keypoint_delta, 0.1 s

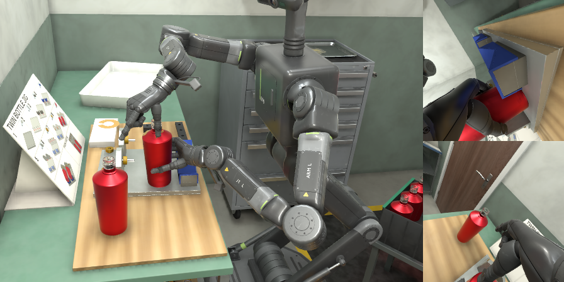R -169 532 1040, -16 98 -14, -74 -21 -64, 72, tips 15 -12 123, 15 106 124, 6 44 74, -10 40 66, -22 39 59. L -137 664 1116, -95 30 -8, 7 -3 -100, 70, tips 17 -3 125, 21 -91 128, 4 -86 126, -13 -87 122, -28 -98 106. Base. Camera 762, 2 46 89, 100 -5 0

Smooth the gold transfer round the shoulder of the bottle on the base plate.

R500500500497498497504500503t499500500i500500500m500500500r500500500l500500500 L500500500499501514501500485t498449491i500525500m501522494r500498500l500503501 B500500500
